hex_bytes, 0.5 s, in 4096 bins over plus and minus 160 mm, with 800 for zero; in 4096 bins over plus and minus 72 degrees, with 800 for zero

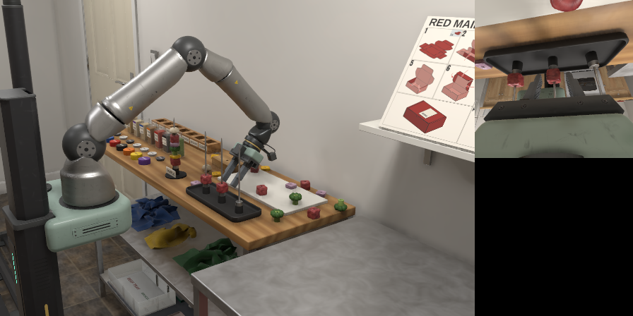R -22 577 1526, -55 77 -34, 53 0 -85, 49. Base. Camera 1532, 0 31 95, 100 0 0

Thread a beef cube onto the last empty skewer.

B6C8E34DF8A87FD8C78EA800800800
